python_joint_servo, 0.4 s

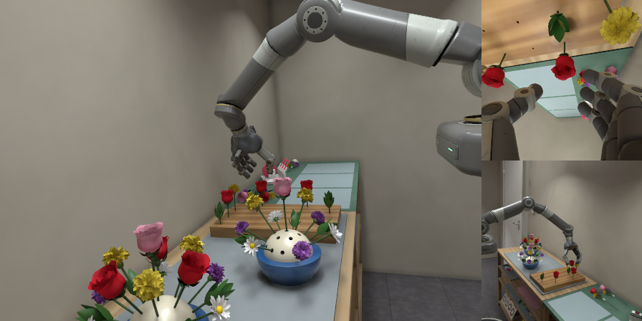R joints 2 59 -21 70 -37 64 -4, 693 -314 193, -12 -54 -83, 97 -25 3, 60, tips 0 -43 176, 30 40 178, 0 40 178, -30 40 178. Torso joints 864. Base. Camera 321 837 426, 35 -92 -16, -94 -34 -9
arm.servo_j([0.031, 1.031, -0.371, 1.214, -0.639, 1.110, -0.062])
arm.gripper.move(0.060)
arm.move_thumb(0.000, -0.043, 0.176)
arm.move_index(0.030, 0.040, 0.178)
arm.move_middle(0.000, 0.040, 0.178)
arm.move_ring(-0.030, 0.040, 0.178)
torso.move(0.864)
base.move(0.000, 0.000, 0.000)

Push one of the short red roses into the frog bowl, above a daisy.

arm.servo_j([0.029, 1.066, -0.381, 1.198, -0.641, 1.082, -0.026])
arm.move_index(0.030, 0.041, 0.178)
arm.move_middle(0.000, 0.041, 0.178)
arm.move_ring(-0.030, 0.041, 0.178)
